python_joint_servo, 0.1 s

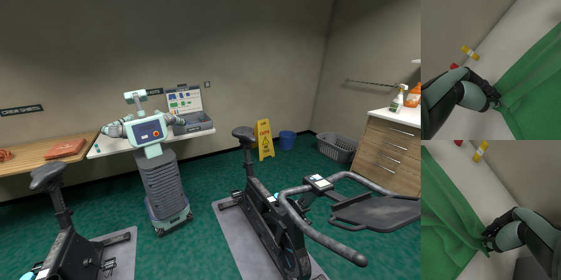R joints 50 49 -25 119 76 -121 97, 544 -218 61, 0 0 -100, 99 -13 0, 0, tips 11 32 104, 18 44 105, 3 44 107. L joints 84 37 -61 93 74 -89 83, 603 15 65, -1 -1 -100, -96 27 1, 0, tips 10 -31 105, 19 -41 105, 2 -42 106. Torso joints 162. Base. Camera -1475 214 822, 78 -43 -46, -52 -85 -8
right.servo_j([0.866, 0.860, -0.439, 2.073, 1.320, -2.111, 1.699])
right.gripper.move(0.000)
right.move_thumb(0.011, 0.032, 0.104)
right.move_index(0.018, 0.044, 0.105)
right.move_middle(0.003, 0.044, 0.107)
left.servo_j([1.468, 0.643, -1.067, 1.615, 1.295, -1.552, 1.452])
left.gripper.move(0.000)
left.move_thumb(0.010, -0.031, 0.105)
left.move_index(0.019, -0.041, 0.105)
left.move_middle(0.002, -0.042, 0.106)
torso.move(0.162)
base.move(0.000, 0.000, 0.000)

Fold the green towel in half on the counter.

right.servo_j([0.862, 0.860, -0.439, 2.072, 1.311, -2.103, 1.691])
right.move_thumb(0.018, 0.066, 0.085)
right.move_index(0.016, 0.024, 0.094)
right.move_middle(0.004, 0.028, 0.098)
left.servo_j([1.467, 0.644, -1.068, 1.615, 1.291, -1.553, 1.455])
left.move_thumb(0.018, -0.067, 0.085)
left.move_index(0.015, -0.018, 0.092)
left.move_middle(0.004, -0.030, 0.098)
